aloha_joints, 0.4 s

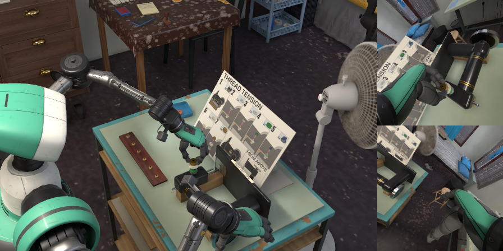R joints 15 82 37 111 86 -99 16, 407 -435 350, 0 0 -100, 100 0 0, 96, tips 15 -12 123, 21 106 124, 4 106 125, -13 107 122, -28 104 102. L joints 114 33 -103 100 81 -52 37, 542 -2 177, 0 0 -100, -81 59 0, 15, tips 18 -31 124, 24 -63 125, 6 -60 124, -10 -43 56, -22 -41 51. Torso joints 236. Base. Camera -6 -906 1222, 38 66 -65, 87 -50 0
[1.989, 0.574, -1.795, 1.745, 1.417, -0.915, 0.650, 0.16, 0.018, -0.031, 0.124, 0.024, -0.063, 0.125, 0.006, -0.060, 0.124, -0.010, -0.043, 0.056, -0.022, -0.041, 0.051, 0.256, 1.438, 0.644, 1.931, 1.503, -1.719, 0.282, 1.00, 0.015, -0.012, 0.123, 0.021, 0.106, 0.124, 0.004, 0.106, 0.125, -0.013, 0.107, 0.122, -0.028, 0.104, 0.102, 0.236, 0.000, 0.000, 0.000]

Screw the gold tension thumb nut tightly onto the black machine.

[1.859, 0.581, -1.657, 1.590, 1.778, -0.924, -0.129, 0.01, 0.011, -0.048, 0.118, 0.022, -0.053, 0.122, 0.007, -0.055, 0.122, -0.010, -0.043, 0.056, -0.022, -0.041, 0.051, 0.257, 1.433, 0.647, 1.930, 1.500, -1.724, 0.278, 1.00, 0.015, -0.012, 0.123, 0.021, 0.106, 0.124, 0.004, 0.106, 0.125, -0.013, 0.107, 0.122, -0.028, 0.104, 0.102, 0.236, 0.000, 0.000, 0.000]
